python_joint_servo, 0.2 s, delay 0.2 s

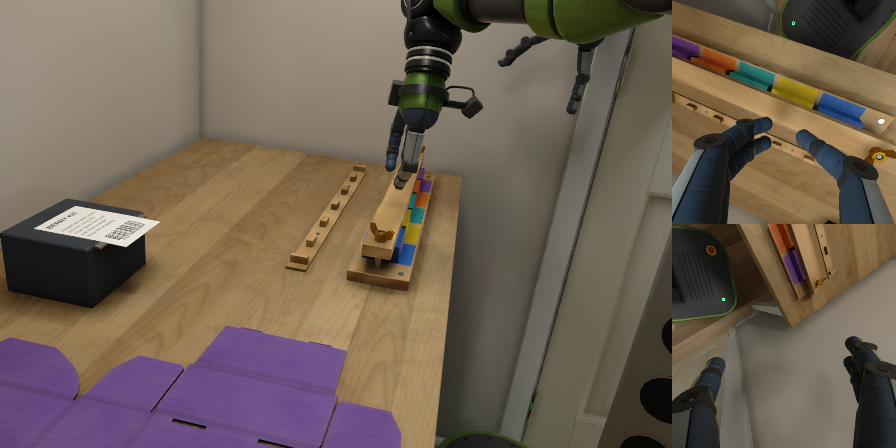R joints 2 -42 136 -1 -110 -2, 230 -226 221, 41 0 -91, 91 0 41, 126, tips 0 -75 146, 12 74 147, -12 74 147. L joints -26 -24 109 -16 -106 -27, 288 145 115, 22 -15 -96, -57 79 -25, 25, tips 0 22 145, 12 -21 147, -12 -21 147. Torso joints 830. Base. Camera -105 880 373, 52 -76 -39, -80 -59 9
right.servo_j([0.038, -0.728, 2.370, -0.012, -1.918, -0.042])
right.gripper.move(0.126)
right.move_thumb(0.000, -0.075, 0.146)
right.move_index(0.012, 0.074, 0.147)
right.move_middle(-0.012, 0.074, 0.147)
left.servo_j([-0.457, -0.413, 1.902, -0.279, -1.849, -0.473])
left.gripper.move(0.025)
left.move_thumb(0.000, 0.022, 0.145)
left.move_index(0.012, -0.021, 0.147)
left.move_middle(-0.012, -0.021, 0.147)
torso.move(0.830)
base.move(0.000, 0.000, 0.000)

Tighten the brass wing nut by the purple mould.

right.servo_j([0.039, -0.728, 2.370, -0.012, -1.918, -0.043])
left.servo_j([-0.524, -0.284, 1.812, 0.086, -1.906, 0.252])
left.gripper.move(0.026)
